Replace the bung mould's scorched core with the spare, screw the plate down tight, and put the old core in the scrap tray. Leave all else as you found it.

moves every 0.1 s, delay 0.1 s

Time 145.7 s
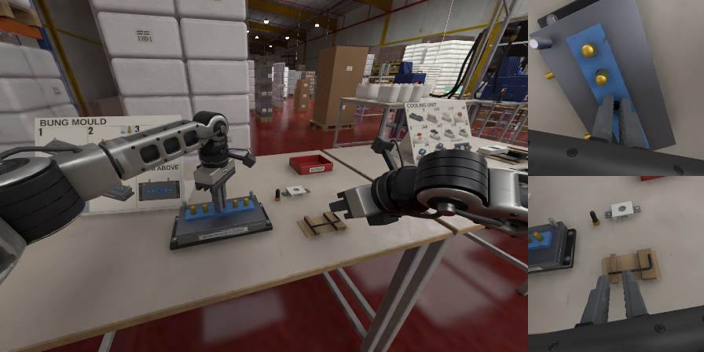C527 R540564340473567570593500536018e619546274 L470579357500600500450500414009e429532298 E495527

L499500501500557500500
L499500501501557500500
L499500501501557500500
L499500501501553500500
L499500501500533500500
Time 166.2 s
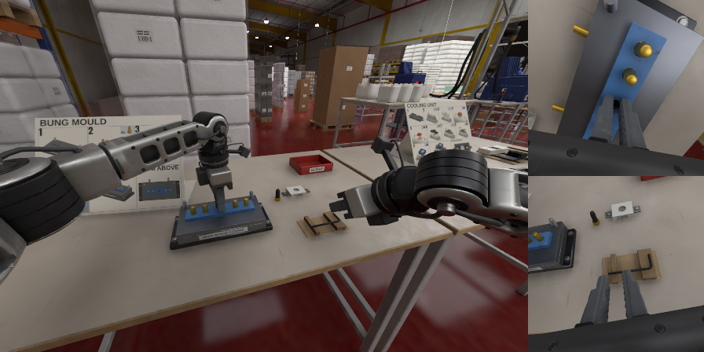C527 R540564340473567570593500536018e619546274 L470579357500600500525500403009e429532298 E495527

L500500501500560500500
L500500500501560500500
L500500500501560500500
L500500500500560500500
L501500500499556500500
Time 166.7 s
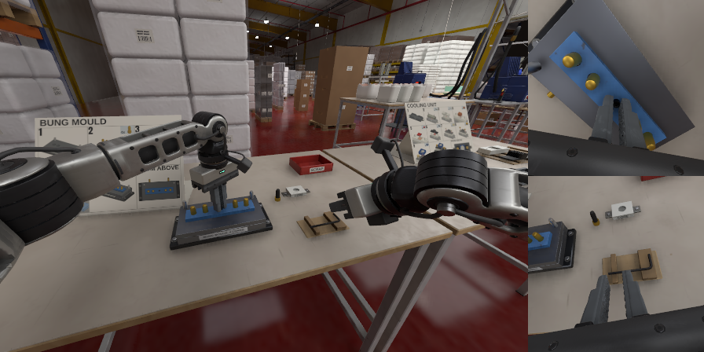C527 R540564340473567569593500536018e619546274 L469579357500600501425500434009e429532297 E495527

L500500499500536500500
L500500499500514500500
hold
hold
R500503501497506504497 L500500500500500501531
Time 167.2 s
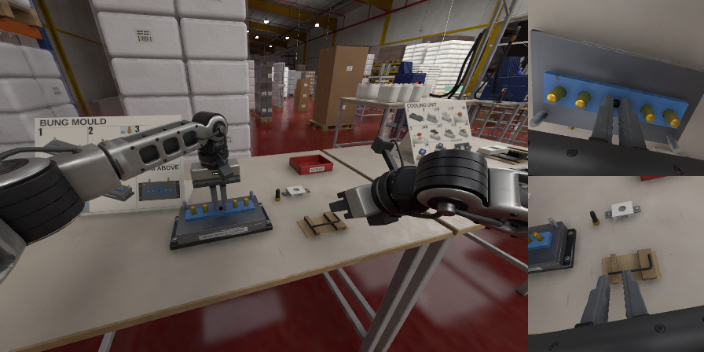C527 R540564340473567569593500536018e619546274 L470579357500600500404500472009e429532297 E495527

R500506503494513509500 L500499500
R500509505492519513500 L500495500
R500510506491523515500 L500490500
R500511505490525516500 L500485500
R500511505489525517500e490505512 L500483500
